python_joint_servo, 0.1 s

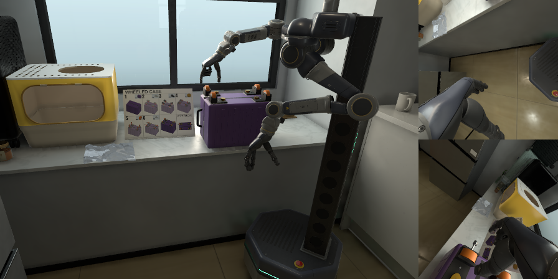R joints 19 99 -99 80 89 -48 20, 558 30 1055, -1 0 -100, 71 70 -1, 55, tips 15 -1 124, 15 94 126, 6 43 74, -10 40 66, -21 39 59. L joints -13 -57 17 129 0 -63 -1, 128 306 811, -44 26 -86, -90 -4 44, 96, tips 15 12 123, 21 -106 124, 4 -106 125, -13 -107 122, -28 -104 102. Torso joints 636. Base. Camera -195 1326 1392, 45 -79 -41, -86 -51 3
right.servo_j([0.335, 1.726, -1.729, 1.397, 1.545, -0.830, 0.351])
right.gripper.move(0.055)
right.move_thumb(0.015, -0.001, 0.124)
right.move_index(0.015, 0.094, 0.126)
right.move_middle(0.006, 0.043, 0.074)
right.move_ring(-0.010, 0.040, 0.066)
right.move_little(-0.021, 0.039, 0.059)
left.servo_j([-0.227, -1.000, 0.300, 2.255, 0.003, -1.100, -0.022])
left.gripper.move(0.096)
left.move_thumb(0.015, 0.012, 0.123)
left.move_index(0.021, -0.106, 0.124)
left.move_middle(0.004, -0.106, 0.125)
left.move_ring(-0.013, -0.107, 0.122)
left.move_little(-0.028, -0.104, 0.102)
torso.move(0.636)
base.move(0.000, 0.000, 0.000)

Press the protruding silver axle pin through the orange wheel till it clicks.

right.servo_j([0.333, 1.716, -1.736, 1.399, 1.531, -0.822, 0.359])
right.move_thumb(0.015, -0.001, 0.125)
right.move_index(0.015, 0.094, 0.125)
right.move_little(-0.022, 0.040, 0.059)
